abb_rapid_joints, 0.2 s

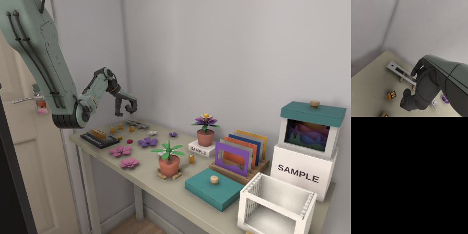R joints -78 17 95 -24 -84 38, 266 561 79, 0 -1 -100, 80 59 -1, 27, tips 22 24 129, 22 88 130, 8 52 89, -13 48 80. Torso joints 681. Base. Camera 347 -583 419, 16 94 -30, 98 -17 -1
MoveAbsJ [-78.1,16.8,95.2,-23.7,-83.6,38.3], vmax, fine, tool0;
g_MoveTo 27.3;
Set_thumb [21.9,24.0,129.3];
Set_index [22.0,88.4,130.4];
Set_middle [7.7,52.5,89.4];
Set_ring [-13.3,48.1,79.8];
Set_torso [680.6];
Set_base [0.0,0.0,0.0];

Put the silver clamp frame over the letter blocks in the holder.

MoveAbsJ [-74.7,20.1,88.9,-22.1,-78.9,36.0], vmax, fine, tool0;
g_MoveTo 24.5;
Set_thumb [22.5,26.1,128.4];
Set_index [22.4,87.8,130.9];
Set_middle [8.2,52.6,89.6];
Set_ring [-13.2,47.9,80.2];
Set_base [0.2,0.0,0.0];
